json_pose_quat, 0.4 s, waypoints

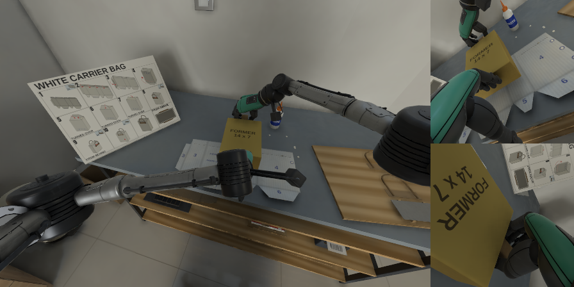R 721 -120 79, 34 -6 -94, 18 98 0, 22, tips 13 28 124, 20 65 125, 4 65 126, -13 65 122, -28 62 109. L 434 -78 90, 6 -8 -99, -98 18 -7, 96, tips 15 12 123, 21 -106 124, 4 -106 125, -12 -106 122, -28 -104 102. Base. Head 0 34. Camera 171 2 492, 71 0 -70, 0 -100 0
{"right": {"position": [0.721, -0.120, 0.079], "rotation": [0.173, 0.091, 0.981, -0.016], "gripper": 0.022, "thumb": [0.013, 0.028, 0.124], "index": [0.020, 0.065, 0.125], "middle": [0.004, 0.065, 0.126], "ring": [-0.013, 0.065, 0.122], "little": [-0.028, 0.062, 0.109]}, "left": {"position": [0.434, -0.078, 0.090], "rotation": [0.004, 0.638, -0.768, 0.050], "gripper": 0.096, "thumb": [0.015, 0.012, 0.123], "index": [0.021, -0.106, 0.124], "middle": [0.004, -0.106, 0.125], "ring": [-0.012, -0.106, 0.122], "little": [-0.028, -0.104, 0.102]}, "base": [0.000, 0.000, 0.000], "head": [-0.002, 0.593]}

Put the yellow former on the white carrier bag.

{"right": {"position": [0.717, -0.119, 0.080], "rotation": [0.171, 0.089, 0.981, -0.014], "gripper": 0.007, "thumb": [0.020, 0.058, 0.112], "index": [0.020, 0.051, 0.120], "middle": [0.004, 0.055, 0.122], "ring": [-0.013, 0.060, 0.120]}, "left": {"position": [0.439, -0.079, 0.091], "rotation": [0.003, 0.638, -0.768, 0.048], "middle": [0.004, -0.123, 0.120], "ring": [-0.013, -0.107, 0.121]}, "base": [0.014, 0.057, -0.006]}
